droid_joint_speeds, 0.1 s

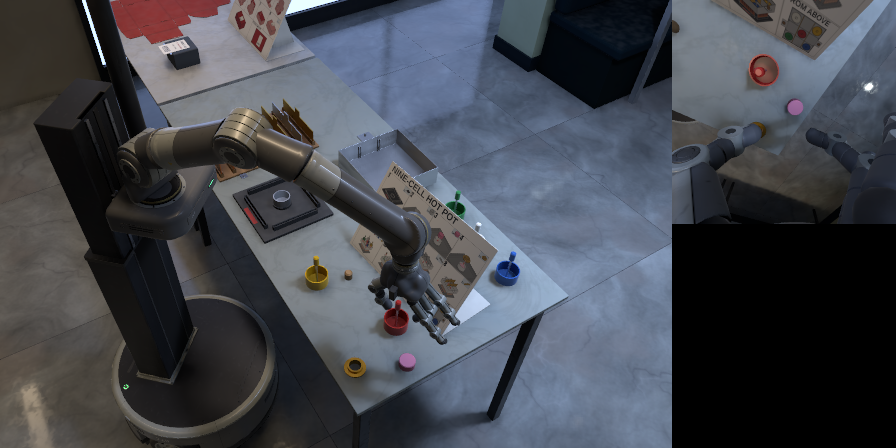R joints 21 53 17 70 -34 66 -2, 741 -142 984, 4 -1 -100, 95 -32 5, 56, tips 0 -41 165, 30 125 157, 0 38 166, -30 119 162. Torso joints 844. Base. Camera 779 -1010 2199, -16 67 -73, 97 23 0

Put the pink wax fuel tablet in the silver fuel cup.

[-0.03, 0.52, -0.07, -0.46, 0.01, -0.10, -0.06, 0.63, 0.000, 0.000, 0.000, 0.000, 0.000, 0.000, 0.000, 0.000, 0.000, 0.000, 0.000, 0.000, 0.000, 0.000, 0.000, 0.00]
